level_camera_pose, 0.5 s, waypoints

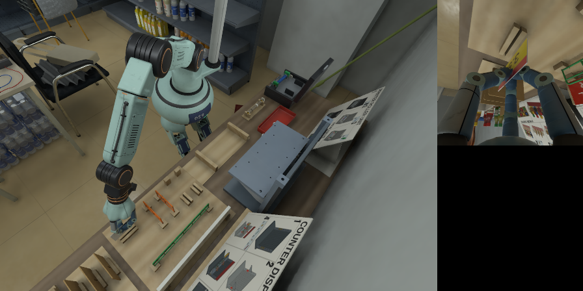R -296 809 203, -11 92 -37, 74 -17 -65, 0, tips 0 -7 146, 6 4 145, -4 4 145. Base. Camera 898, 4 82 57, 100 -5 0
R426702301489592463574483435000t500500500i500500500m500500500 B500500500

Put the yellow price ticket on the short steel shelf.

R433687306489592463574483435033t500525483i471483474m530481472 B499500500
